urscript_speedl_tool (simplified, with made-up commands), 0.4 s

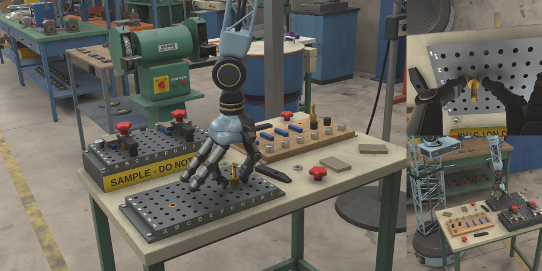R 49 521 1078, 0 100 1, -92 0 -38, 31, tips 0 -28 176, 30 125 157, 0 26 178, -30 125 157. Camera 570, -2 35 94, 100 6 0

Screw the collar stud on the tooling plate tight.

speedl(in_tool([0.000, 0.001, 0.002, 0.00, 0.01, -2.02]), a=5)
rq_move(203)
set_thumb([0.000, 0.000, 0.000])
set_index([0.000, 0.000, 0.000])
set_middle([0.000, 0.000, 0.000])
set_ring([0.000, 0.000, 0.000])
